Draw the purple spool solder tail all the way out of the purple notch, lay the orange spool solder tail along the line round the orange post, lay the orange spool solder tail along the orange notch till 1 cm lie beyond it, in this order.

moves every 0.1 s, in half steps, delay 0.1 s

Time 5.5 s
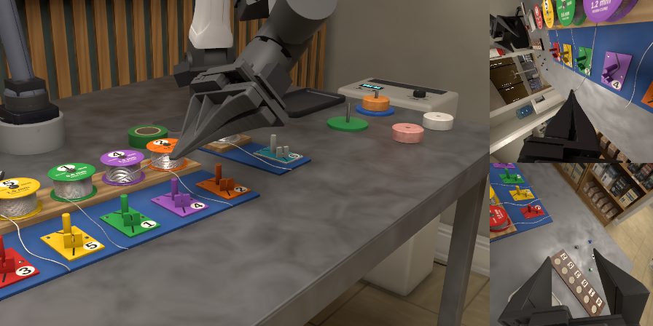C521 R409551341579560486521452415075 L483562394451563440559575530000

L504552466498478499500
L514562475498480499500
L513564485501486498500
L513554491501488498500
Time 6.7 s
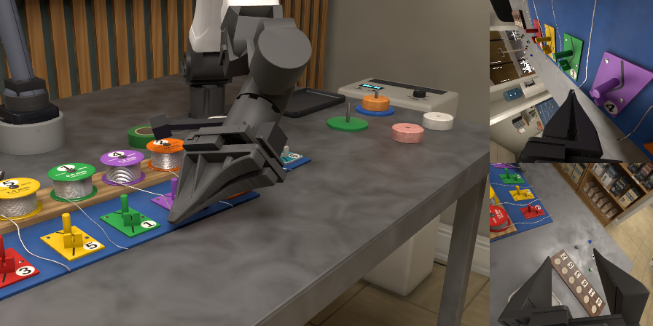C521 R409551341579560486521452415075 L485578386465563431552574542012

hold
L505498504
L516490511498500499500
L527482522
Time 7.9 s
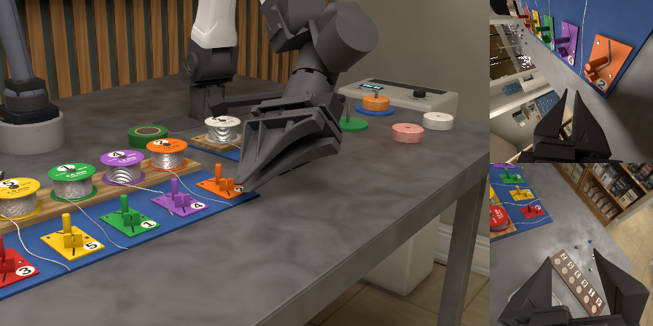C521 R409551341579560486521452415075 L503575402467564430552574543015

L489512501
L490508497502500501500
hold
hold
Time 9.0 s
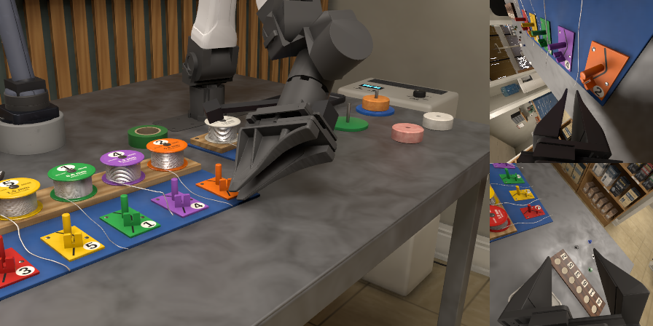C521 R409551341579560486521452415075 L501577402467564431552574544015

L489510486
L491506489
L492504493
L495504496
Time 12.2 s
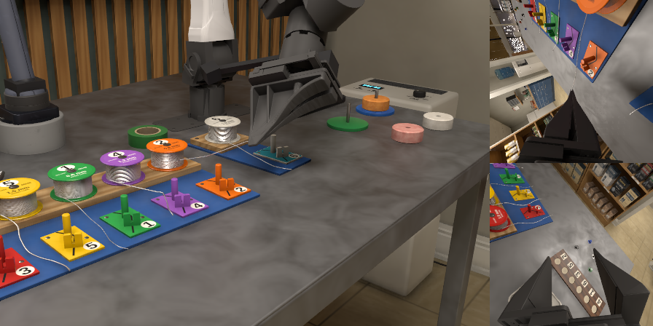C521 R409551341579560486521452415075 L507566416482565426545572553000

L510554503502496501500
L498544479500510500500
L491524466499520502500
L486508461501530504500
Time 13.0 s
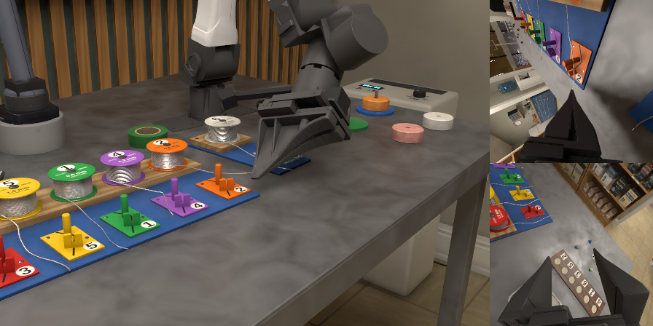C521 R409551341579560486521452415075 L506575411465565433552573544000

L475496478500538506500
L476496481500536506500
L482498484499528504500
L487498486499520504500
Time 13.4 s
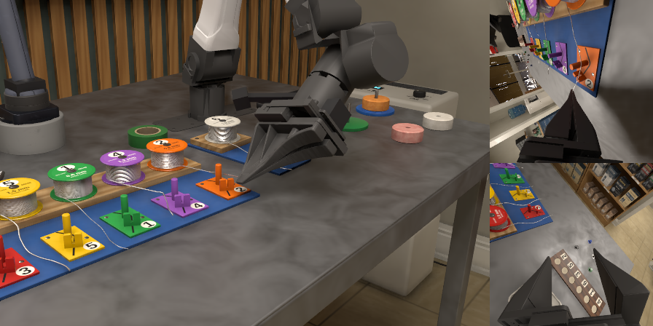C521 R409551341579560486521452415075 L501574407446564445558575531000

L495498490498512501500
hold
hold
hold
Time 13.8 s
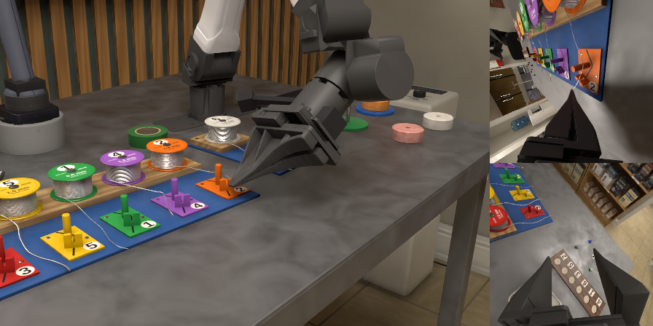C521 R409551341579560486521452415075 L499574406440563451559576526000

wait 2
L497504495500500500500
L492512498502500501500
L494516500
L496518501
L498516499
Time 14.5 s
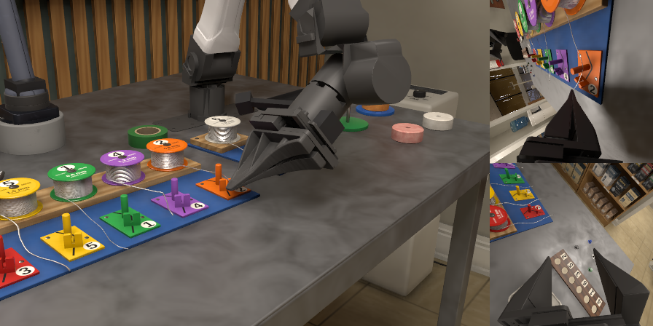C521 R409551341579560486521452415075 L498576406440563452559576526000

L498514501
hold
hold
L500504500
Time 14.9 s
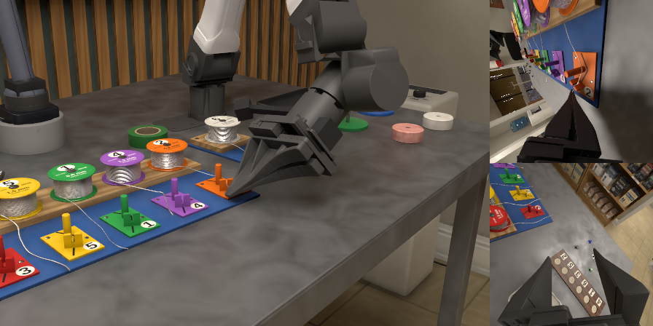C521 R409551341579560486521452415075 L498578406440563452559576526000

hold
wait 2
L498504499502500501513
hold
hold
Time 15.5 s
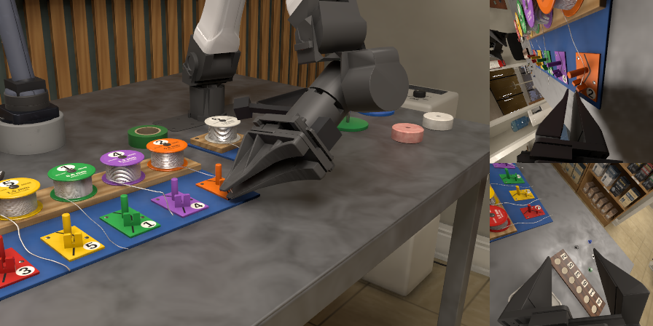C521 R409551341579560486521452415075 L497577406438562452558577526013

hold
L509506505
L519500508501498498500
L528484510
L536462513499498498500
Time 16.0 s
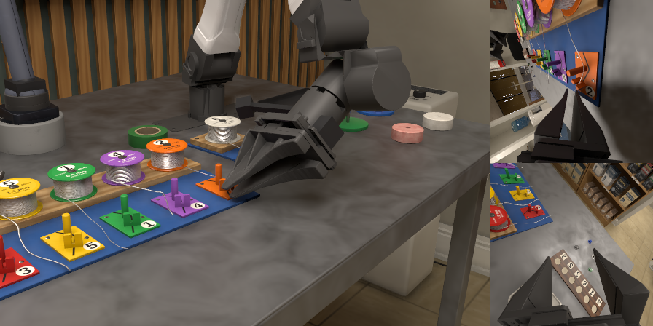C521 R409551341579560486521452415075 L499576407439562451558577526013

L537440515
L538428521
L536424527
L531426528
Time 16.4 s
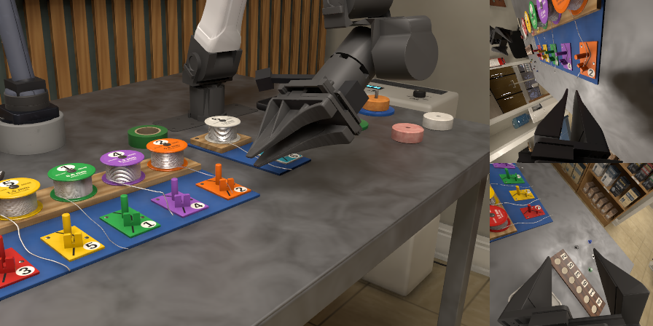C521 R409551341579560486521452415075 L506565410440563451559577526013

L524438524
L516456515
L510472509
L505484504
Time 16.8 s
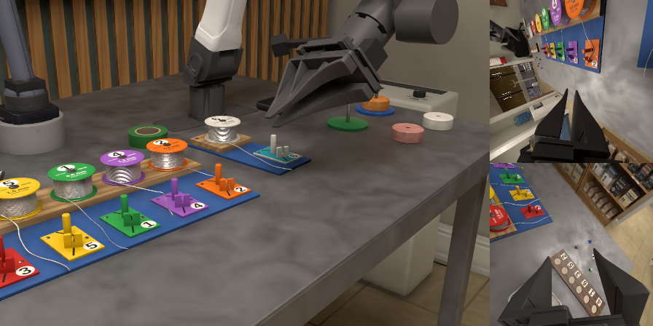C521 R409551341579560486521452415075 L511555415440563451559577526013

hold
hold
hold
hold
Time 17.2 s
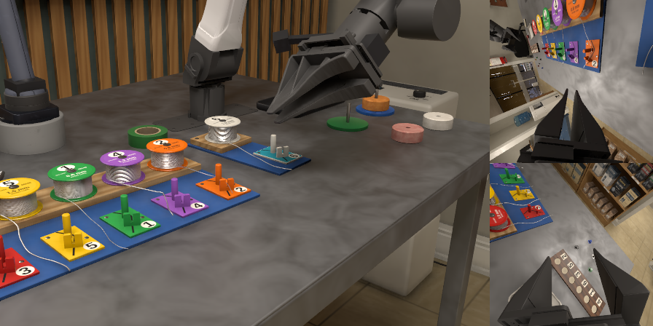C521 R409551341579560486521452415075 L511555415440563451559577527013

hold
hold
hold
hold
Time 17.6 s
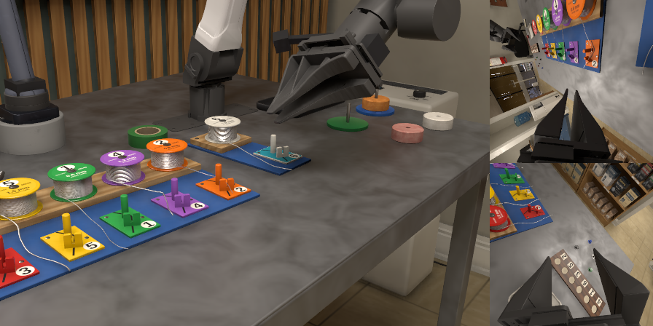C521 R409551341579560486521452415075 L511555415440563451559577527013

done
